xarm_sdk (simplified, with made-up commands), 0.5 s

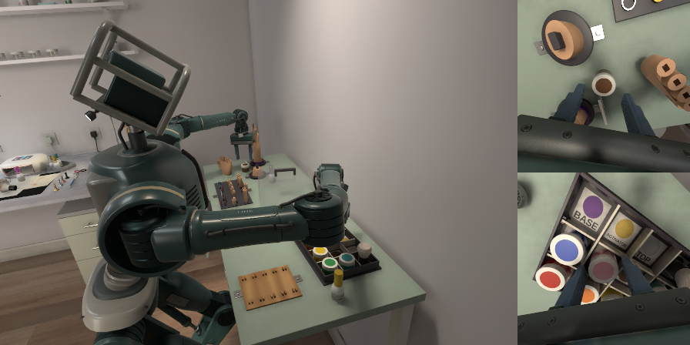R 506 -49 40, 0 0 -100, 73 -69 0, 53. L 392 634 77, 0 0 -100, -89 45 0, 56. Base. Camera 154 -710 596, 20 89 -41, 96 -25 -7
right.set_servo_cartesian([505.6, -48.7, 39.9, -179.9, -0.3, 46.7])
right.set_gripper_position(413)
left.set_servo_cartesian([391.9, 633.8, 76.6, -179.8, -0.1, -116.7])
left.set_gripper_position(436)
base.move(0.0, 0.0, 0.0)

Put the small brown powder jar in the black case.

right.set_servo_cartesian([505.5, -103.1, 101.9, -179.9, -0.3, 46.7])
right.set_gripper_position(416)
left.set_servo_cartesian([391.8, 633.0, 36.9, -179.8, -0.2, -116.7])
left.set_gripper_position(296)
base.move(0.0, 0.2, 0.0)
